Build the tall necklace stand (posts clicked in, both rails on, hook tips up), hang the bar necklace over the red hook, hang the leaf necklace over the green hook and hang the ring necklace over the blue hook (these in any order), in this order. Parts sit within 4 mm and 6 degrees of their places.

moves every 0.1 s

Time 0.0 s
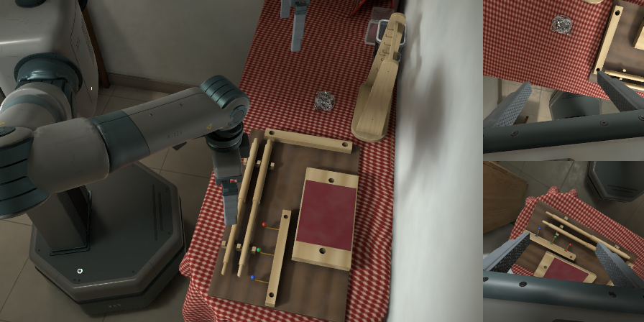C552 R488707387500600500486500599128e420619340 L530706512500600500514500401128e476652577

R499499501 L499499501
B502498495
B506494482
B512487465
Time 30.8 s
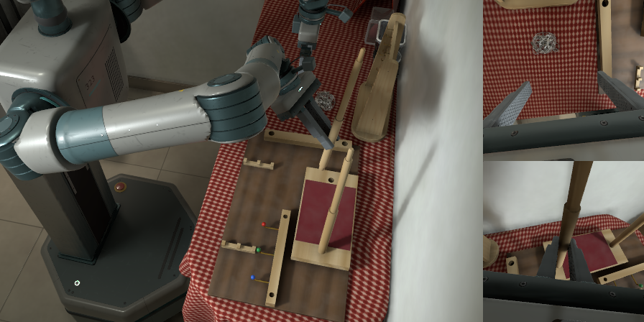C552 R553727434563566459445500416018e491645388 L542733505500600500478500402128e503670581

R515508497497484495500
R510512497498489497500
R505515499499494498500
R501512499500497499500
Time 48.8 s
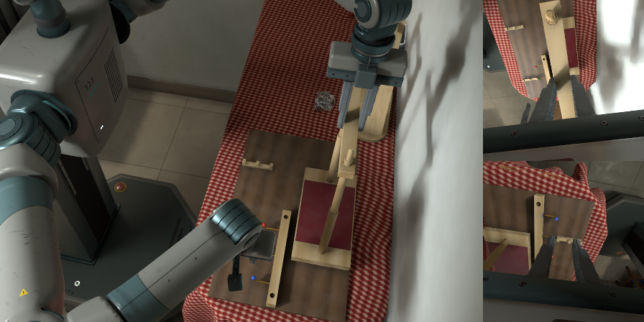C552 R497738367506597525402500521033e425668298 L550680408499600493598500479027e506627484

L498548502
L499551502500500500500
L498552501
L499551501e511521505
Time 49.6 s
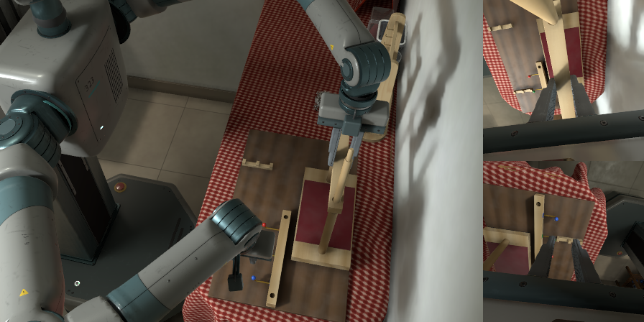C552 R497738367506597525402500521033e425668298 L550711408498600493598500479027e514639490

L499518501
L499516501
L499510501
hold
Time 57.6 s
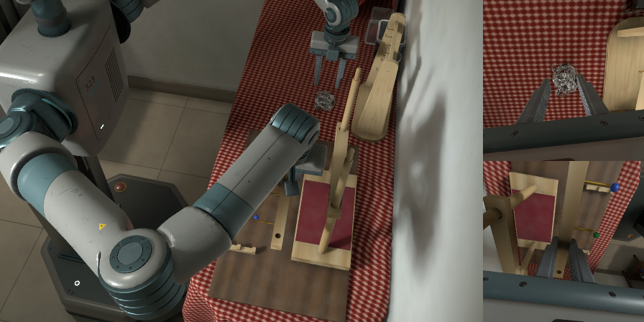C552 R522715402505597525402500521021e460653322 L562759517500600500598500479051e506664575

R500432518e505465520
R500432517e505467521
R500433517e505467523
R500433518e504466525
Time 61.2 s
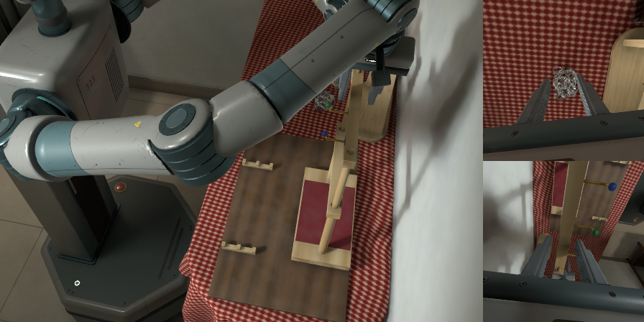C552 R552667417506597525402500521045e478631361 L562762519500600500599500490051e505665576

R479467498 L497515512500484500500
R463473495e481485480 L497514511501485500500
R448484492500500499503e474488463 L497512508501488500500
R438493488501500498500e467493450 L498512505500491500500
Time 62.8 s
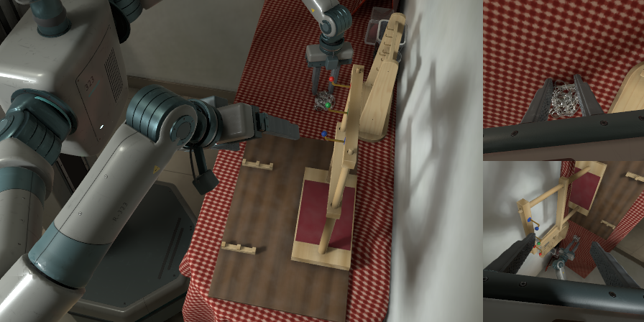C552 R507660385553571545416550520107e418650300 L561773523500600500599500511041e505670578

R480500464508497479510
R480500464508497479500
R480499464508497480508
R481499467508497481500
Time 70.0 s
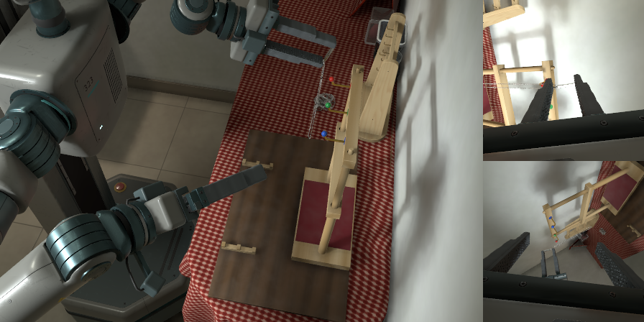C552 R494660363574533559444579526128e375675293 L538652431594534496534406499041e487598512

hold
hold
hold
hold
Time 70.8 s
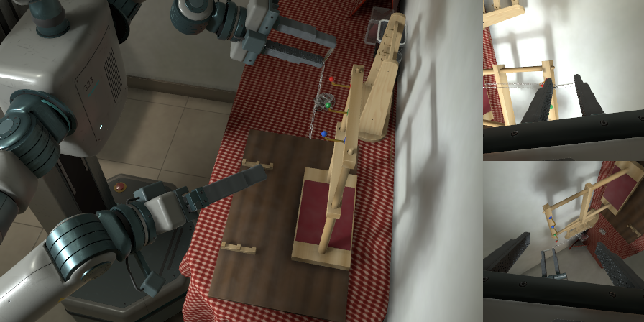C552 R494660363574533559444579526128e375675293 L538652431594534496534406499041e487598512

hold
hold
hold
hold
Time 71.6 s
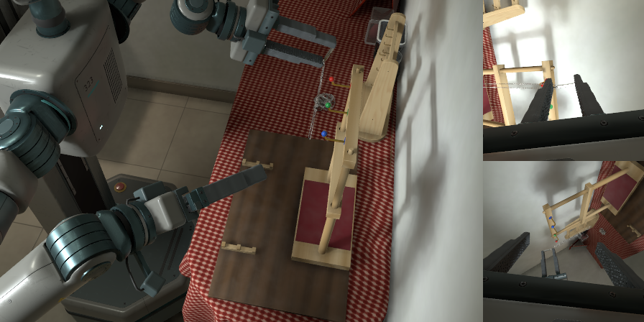C552 R494660363574533559444579526128e375675293 L538652431594534496534406499041e487598512

hold
hold
hold
hold
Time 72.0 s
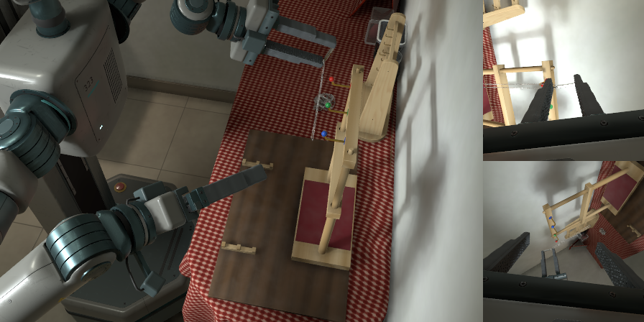C552 R494660363574533559444579526128e375675293 L538652431594534496534406499041e487598512

hold
hold
hold
hold
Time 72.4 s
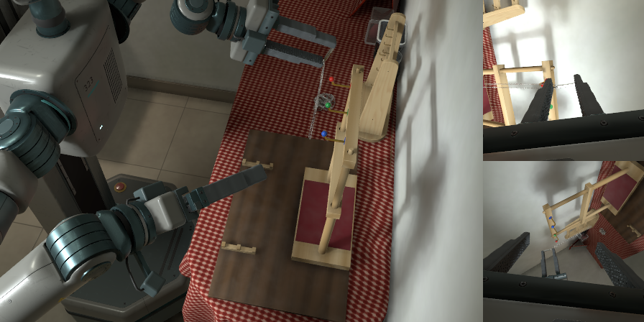C552 R494660363574533559444579526128e375675293 L538652431594534496534406499041e487598512

L503500499
L508501498
L512502497
L514503497
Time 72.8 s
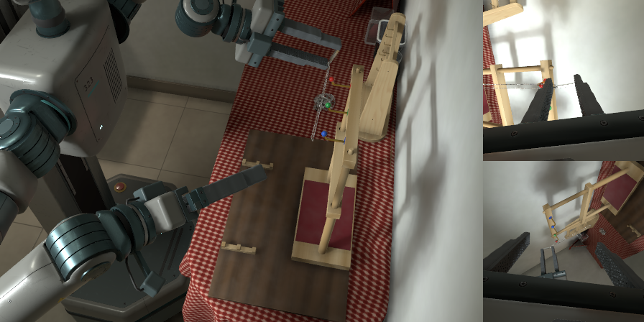C552 R494660362574533559444579526128e375675293 L541653430594534496534406499041e488599512

L514503498
L514504499
L513504503
L511505507
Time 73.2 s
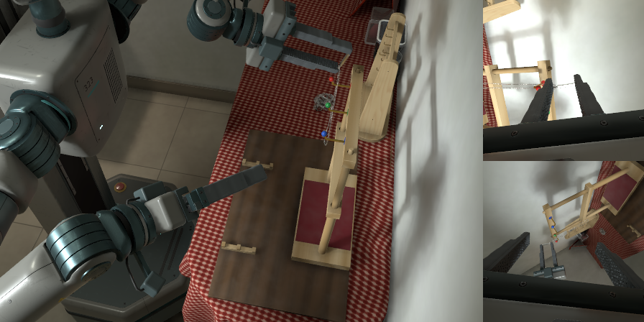C552 R494660362574533559444579526128e375675293 L546655430594534496534406499041e491601511

L507507514
L503510519
L500517519e506505510
L499525515e508508502
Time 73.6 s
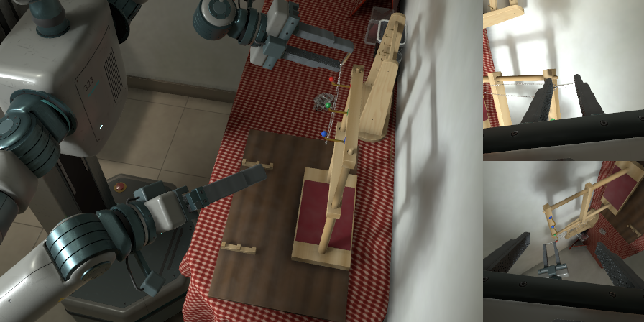C552 R494660363574533559444579526128e375675293 L548659435594534496534406499041e493603516

L499532509e511511494
L499536504
L500537502
L499537502
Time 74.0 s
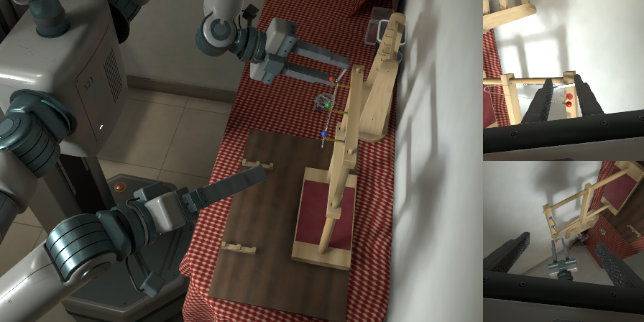C552 R494660362574533559444579526128e374675293 L548672436594534496534406499041e497607513

L499538501
L498540501e516521481
L499543500e516523479
L498545499e517526477
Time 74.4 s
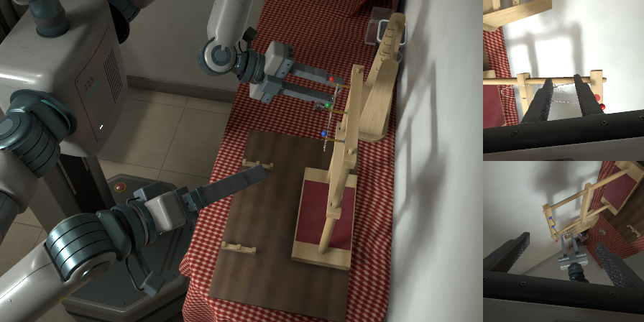C552 R494660363574533559444579526128e375675293 L548684436594534496534406499041e503614507

L498547498e518529476
L499547499
L499548499
L499547499
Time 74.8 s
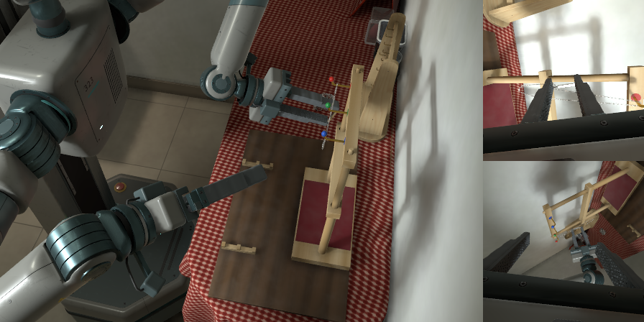C552 R494660362574533559444579526128e375675293 L548703435594534496534406499041e509625500

L498545499
L498541499e512531479
L498535500
L499530500
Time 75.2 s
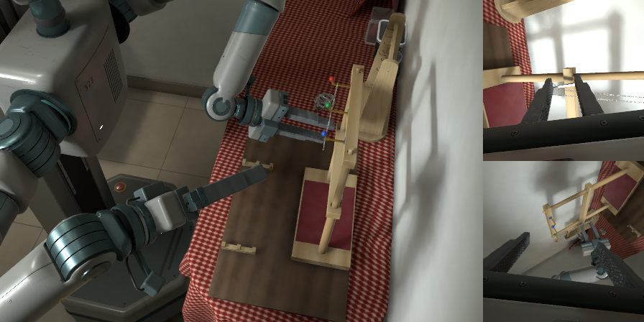C552 R494660362574533559444579526128e375675293 L548717434594534496534406499041e513636493

L499525501
L499521501
L499513502
hold
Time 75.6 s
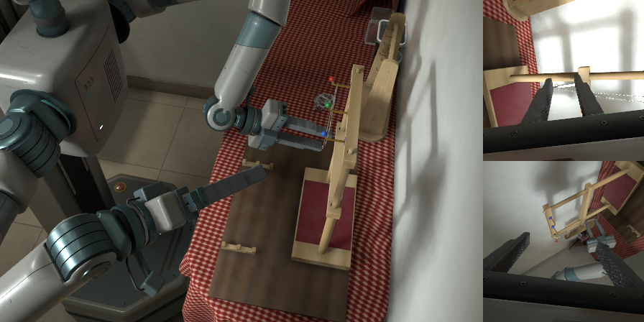C552 R494660363574533559444579526128e374675293 L548724434594534496534406499041e515642490

L499501501
hold
hold
hold
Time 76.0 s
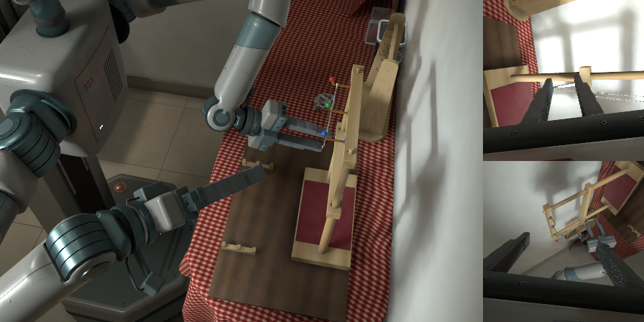C552 R494660363574533559444579526128e374675293 L548724434594534496534406499041e516643490

hold
hold
hold
hold
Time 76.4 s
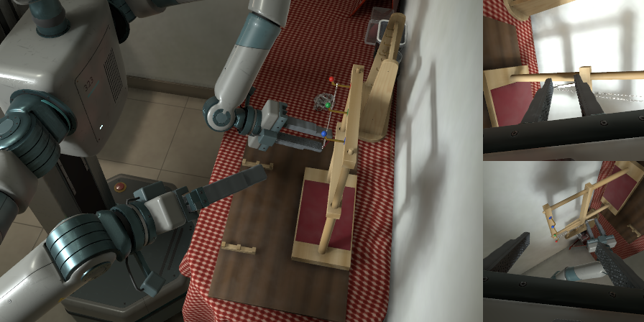C552 R494660363574533559444579526128e374675293 L548724434594534496534406499041e516643490

hold
hold
hold
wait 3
L499499501500500500516
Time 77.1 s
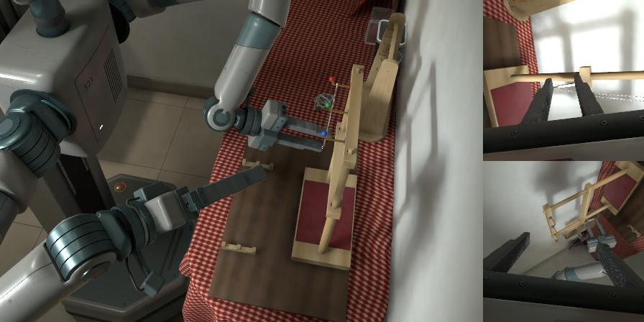C552 R494660363574533559444579526128e374675293 L548724434594534496534406499041e516642490

hold
hold
hold
hold
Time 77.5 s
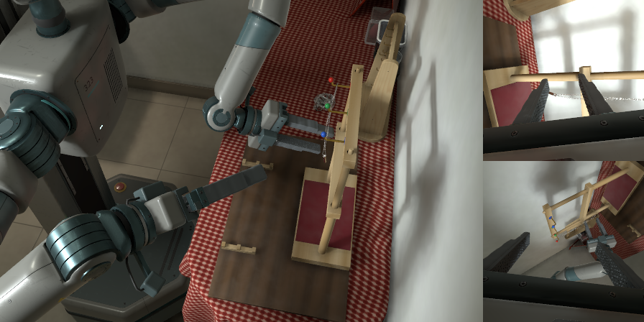C552 R494660363574533559444579526128e374675293 L547724434594534496534406498057e516642490

hold
hold
hold
L497498502
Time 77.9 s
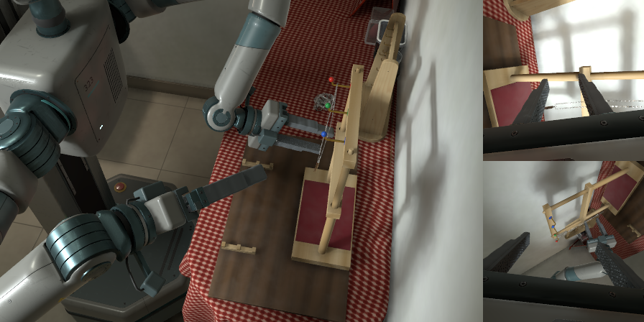C552 R494660363574533559444579526128e374675293 L547724434594534496534406498057e516642490

L491497503
L482495505
L472493507e496496491
L466491510500500501500e495494492
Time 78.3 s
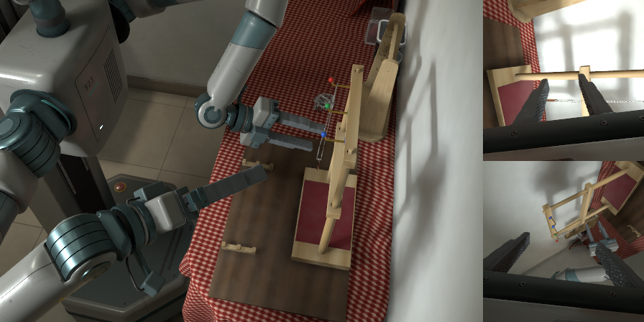C552 R494660363574533559444579526128e374675293 L541723436594534496534406499057e515642489

L465492516500500505500e496490503
L471495523501500510500
L484499530502501515500
L495502533502502519500
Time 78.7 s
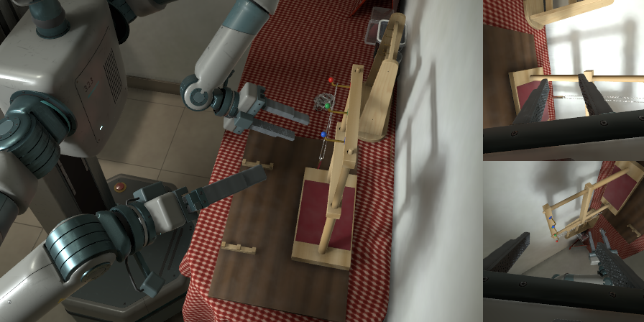C552 R494660362574533559444579526128e375675293 L533721443589546496545411496057e514637494

L501505535502503522500
L503505535502503522500
L503506535503504522500e492487576
L504507535504505521497
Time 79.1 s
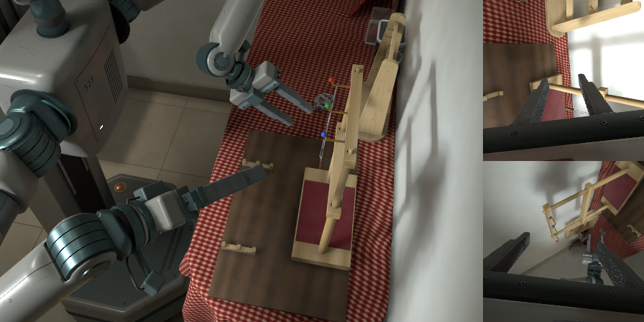C552 R494660363574533559444579526128e375675293 L534724455574567495567426491057e514632520

L506508535504507521500
L508511536504509520500
L511513537505511519500
L512516537506513518496
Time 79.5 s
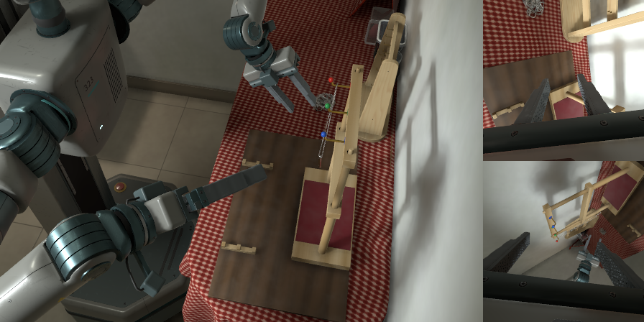C552 R494660363574533559444579526128e374675293 L537728467555583492580444479050e510632545

L513517536506514516500e488522554
L514517536506515515497e490526547
L515518537506516515500
L515518538507516515500e493525533
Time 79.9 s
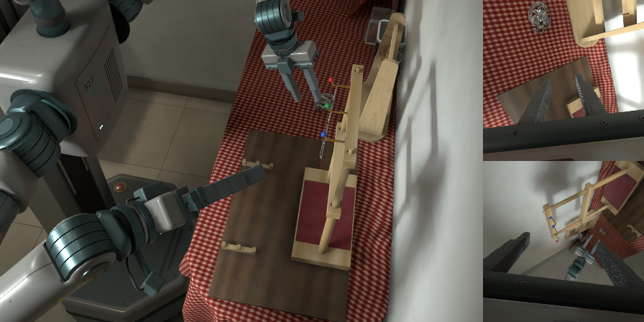C552 R494660363574533559444579526128e374675293 L543734480537592491584462461047e506640563

L515518537507516515500
L515517537507516515495
L515517537506516515500
L515518538506516514497
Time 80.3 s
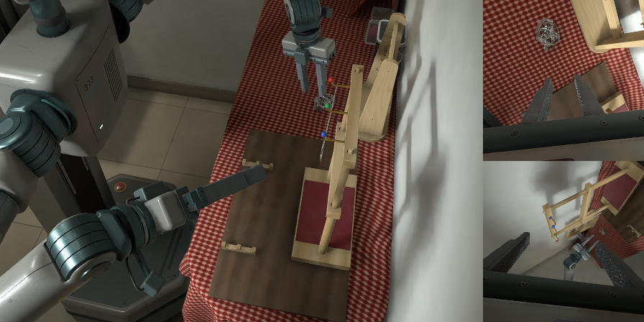C552 R494660363574533559444579526128e374675293 L548739491521598493581479445042e504647571

L514521538506516514500
L514525536506515513500
L511533528505512511500e511528496
L508538519504508507500e512531495
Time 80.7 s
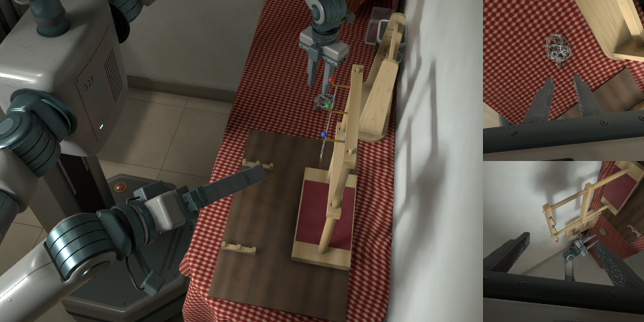C552 R494660363574533559444579526128e374675293 L553750503502600498571497429039e506654572

L503536511503504504500e510526495
L501526505
L499514502
hold
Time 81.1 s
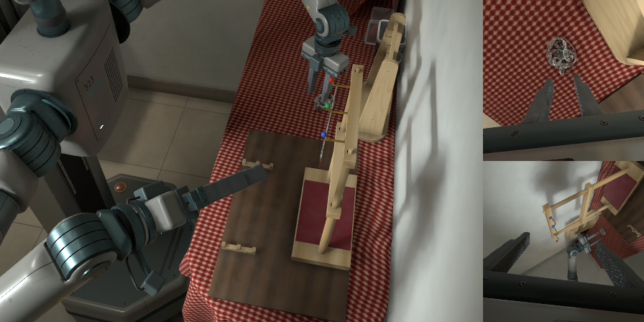C552 R494660363574533559444579526128e374675293 L554759505500600500569500428039e508661571

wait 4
L500499500
hold
hold
L500499500
hold
hold
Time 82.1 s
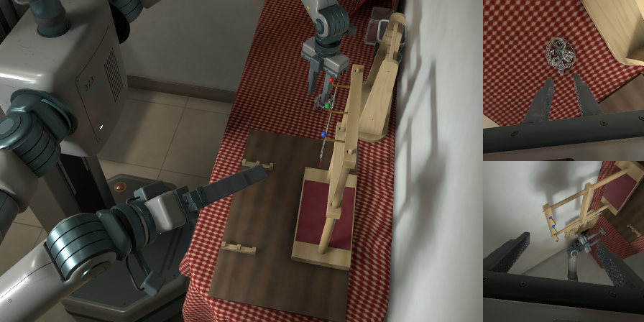C552 R494660363574533559444579526128e374675293 L554759505500600500569500428039e509661570

L499506500
L499513500500498500497
L500521500500497500500
L501524500500496500500
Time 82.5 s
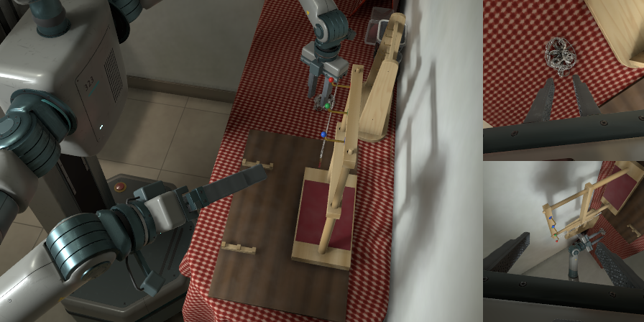C552 R494660363574533559444579526128e374675293 L555764505500600500571500429036e509663570

L500523500
L499520500
L499517501
L499515500
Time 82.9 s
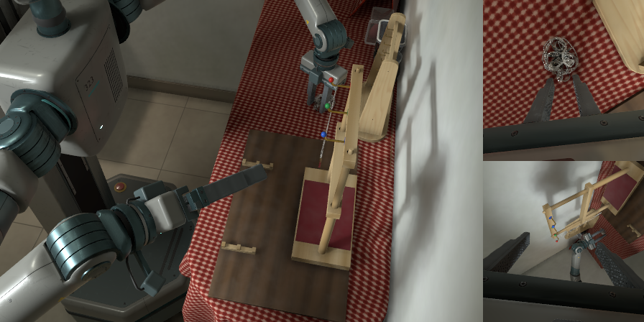C552 R494660363574533559444579526128e374675293 L555770505500600500572500431036e511667568

L499510501
hold
L500500501
hold
L500499500500499499497
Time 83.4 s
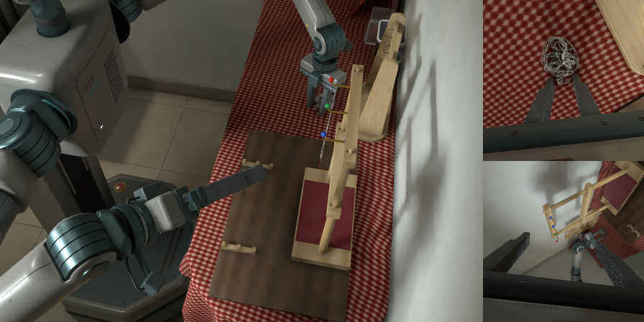C552 R494660363574533559444579526128e374675293 L555773505500600500572500431036e511669568

L499500500500499499496
hold
L499499501499500500497
hold
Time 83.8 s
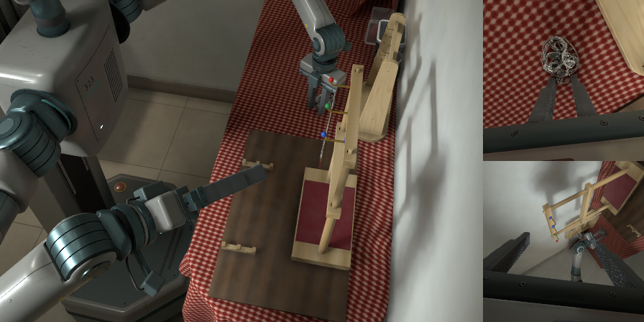C552 R494660363574533559444579526128e374675293 L555773505501600500573500431029e511669568

L500499501500500500497
hold
hold
L499499500500500500496
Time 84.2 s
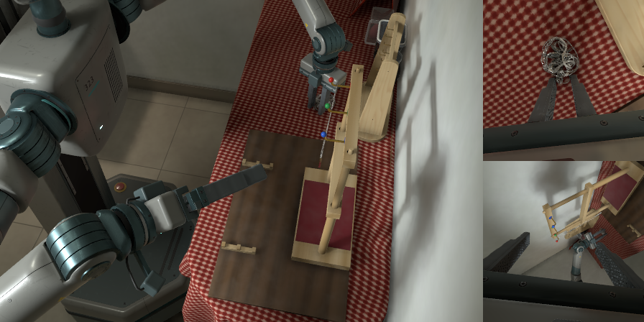C552 R494660363574533559444579526128e374675293 L555773505500600500573500431029e511669568

L499499500500500500509
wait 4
L499498501
L499495501e500496499
L499490501e499493500
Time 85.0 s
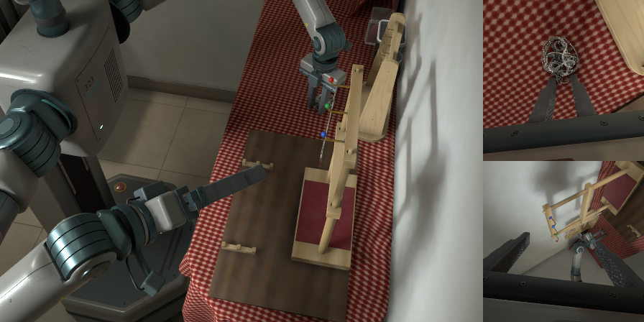C552 R494660363574533559444579526128e374675293 L555772505500600500573500431029e511668568

L499485501e498491501
L499479501499500499500e496489504
L499472501
L498463500498500498500
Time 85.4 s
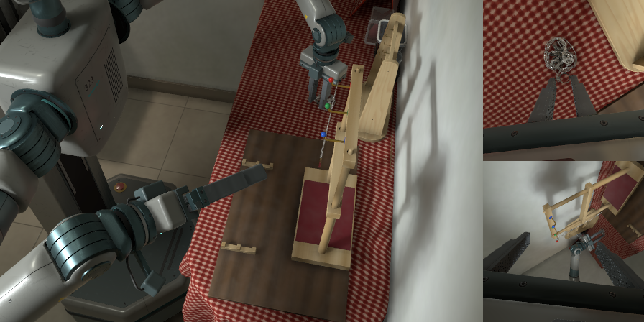C552 R494660363574533559444579526128e374675293 L555765505502600499573498431029e510664570

L498456500498499497500
L497449500497498495500
L497444501496498495500
L496439501496498494500e480476518
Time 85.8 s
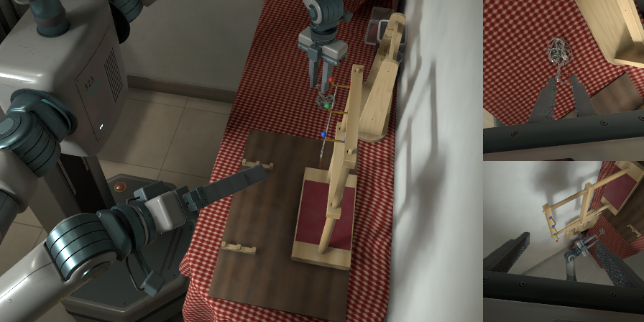C552 R494660363574533559444579526128e374675293 L554747505507600496574492433029e505658575

L496436500495498493500e479475517
L496434500495497492500e477475518
L495433499494497491500e477479518
L495433498494497491500e478480516
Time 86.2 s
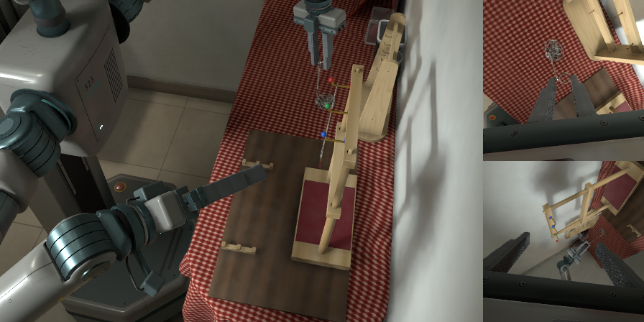C552 R494660363574533559444579526128e374675293 L553727504516598490574482436029e497650582

L495433495494497490500e480481513
L494435491494497490500e483481508
L494436486494497490500e485480505
L493439479493497489500e488479500
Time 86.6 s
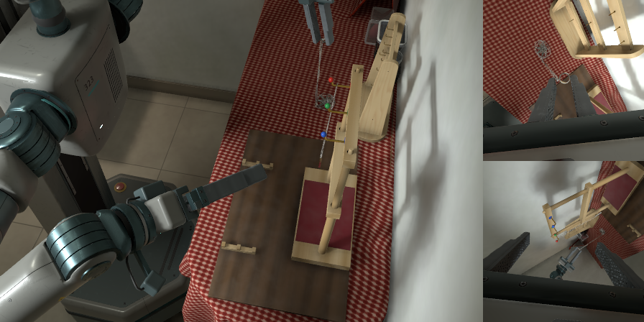C552 R494660363574533559444579526128e374675293 L551702501529594483573466441029e490643586

L492442473493496489500
L491448465492496488500
L491453459492496488500
L490460451492497488500e503474479
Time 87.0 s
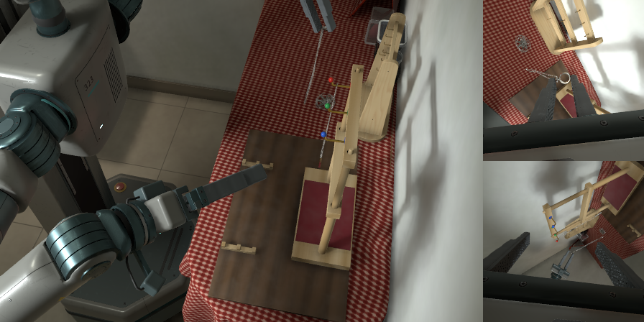C552 R494660363574533559444579526128e374675293 L548686491542588477571453447029e488635584

L489466446492497488500e506471472
L488471442492497488500
L488475439492497488500
L488478438492497488500
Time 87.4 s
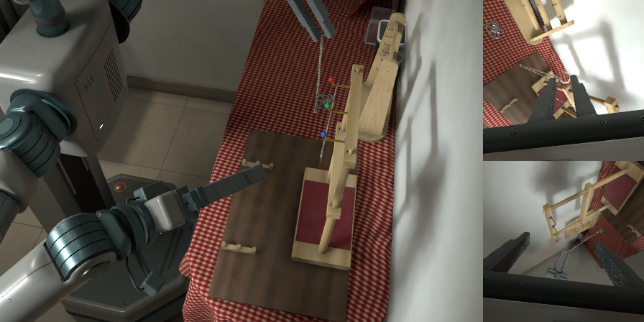C552 R494660363574533559444579526128e374675293 L544675468556578471564437456029e490625573

L488480436492497488500e512470450
L488482436493496489500
L488482436493497489500
L487482436493497489500
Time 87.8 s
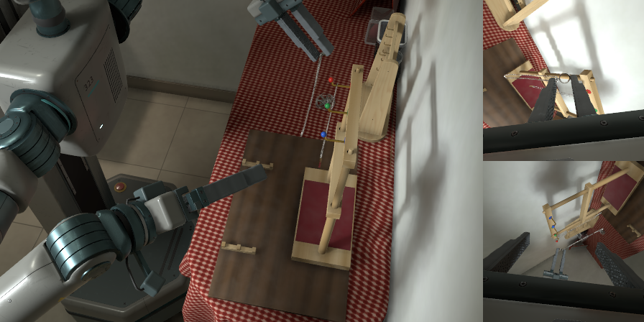C552 R494660363574533559444579526128e374675293 L540669449566569468558427463029e494615555

L488482437492497488500e507478437
L488482437492497488500e503478434
L488482438492497488500e500480432
L487482438493497489500e499485431
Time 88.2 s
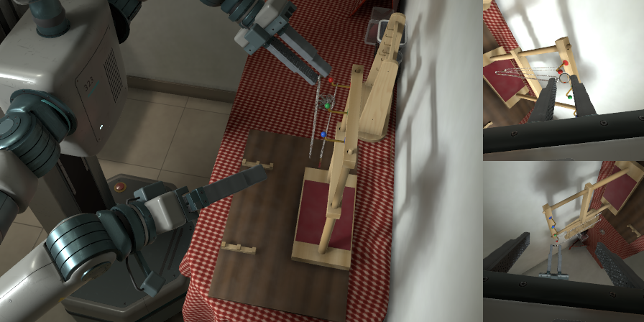C552 R494660363574533559444579526128e374675293 L536663424576554465548416473029e495607532

L487483440493497489500e497488432
L488483444493497490500e494492435
L489485449493497490500e492494440
L490486456494498491500e492497448
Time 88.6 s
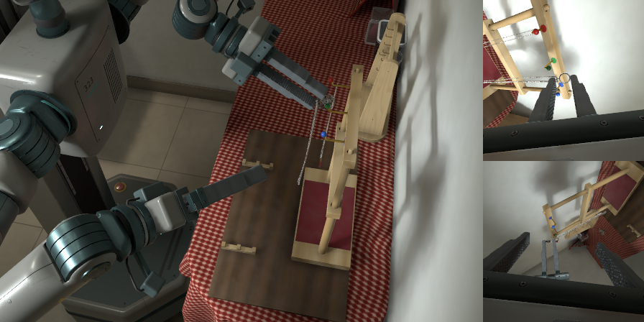C552 R494660362574533559444579526128e375675293 L532657404583542465538409482029e492603509

L492488463495498493500e492498456
L493490472496499494500
L495492479
L496494487498500497500
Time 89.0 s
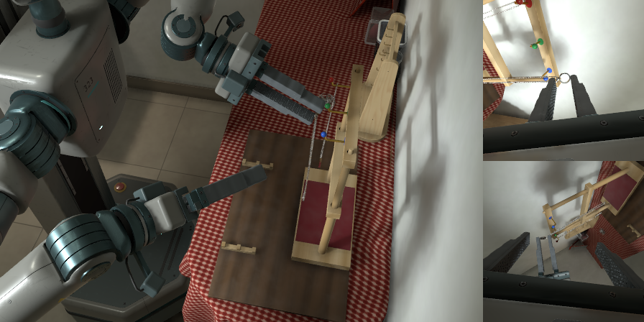C552 R494660362574533559444579526128e375675293 L530655394586536465533407486029e489602497

L497496492499500498500
L498498497
hold
hold
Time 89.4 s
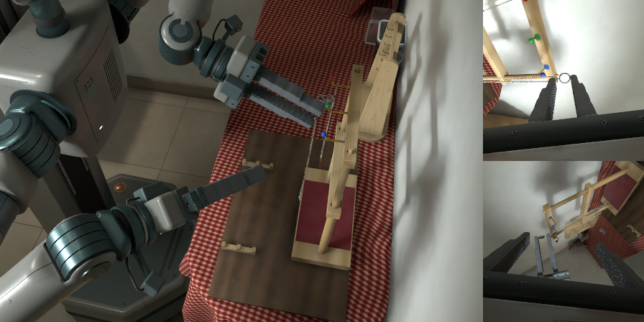C552 R494660363574533559444579526128e375675293 L529654392587534464532406487029e489602494

hold
hold
hold
L499499502
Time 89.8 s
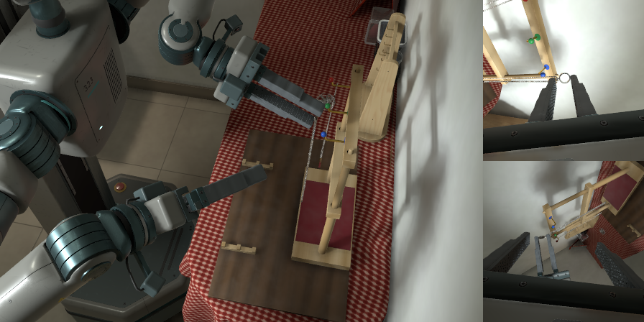C552 R494660363574533559444579526128e375675293 L529654392587534464532406487029e489602494

hold
hold
hold
hold
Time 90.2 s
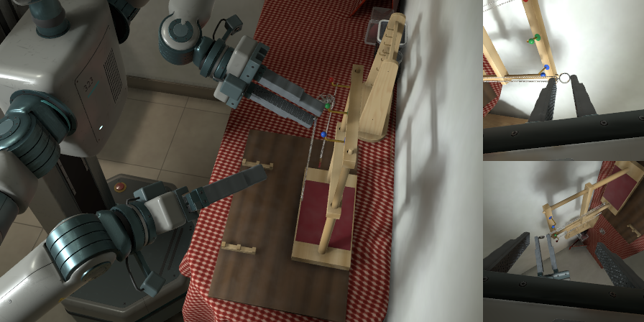C552 R494660363574533559444579526128e375675293 L529654392587534464532406487029e489602494

hold
hold
hold
hold
